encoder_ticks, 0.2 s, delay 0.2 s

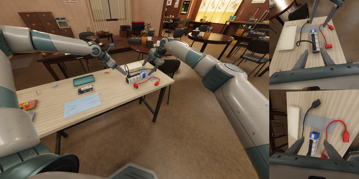R joints 91 2 -81 49 -86 69 -95, 812 117 100, 21 45 -87, -58 -65 -48, 88. L joints -53 126 44 105 108 -31 -2, 697 280 116, 48 -42 -77, -66 -75 -1, 55. Torso joints 555. Camera 136 25 486, 71 21 -68, 28 -96 0
3085,2070,1131,2605,1069,2834,970,88,1445,3484,2552,3247,3278,1692,2024,55,555

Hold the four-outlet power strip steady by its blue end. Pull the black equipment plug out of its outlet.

3065,2037,1126,2553,1063,2813,943,77,1414,3509,2555,3226,3280,1713,2026,51,555
